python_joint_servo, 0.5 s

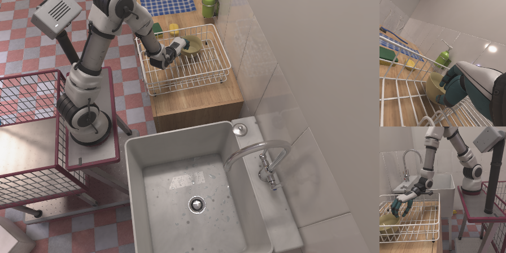R joints -30 33 0 132 -20 -52 4, 738 259 343, 34 35 -87, 57 66 49, 24, tips 16 28 124, 20 67 126, 4 66 125, -12 67 122. Camera 567 -695 1327, 11 46 -88, 98 -21 1
arm.servo_j([-0.531, 0.574, 0.000, 2.312, -0.355, -0.916, 0.075])
arm.gripper.move(0.024)
arm.move_thumb(0.016, 0.028, 0.124)
arm.move_index(0.020, 0.067, 0.126)
arm.move_middle(0.004, 0.066, 0.125)
arm.move_ring(-0.012, 0.067, 0.122)

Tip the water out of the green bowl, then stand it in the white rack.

arm.servo_j([-0.481, 0.296, 0.043, 2.325, -0.466, -0.668, 0.213])
arm.gripper.move(0.039)
arm.move_thumb(0.015, 0.020, 0.124)
arm.move_index(0.021, 0.074, 0.125)
arm.move_middle(0.004, 0.075, 0.125)
arm.move_ring(-0.012, 0.074, 0.122)
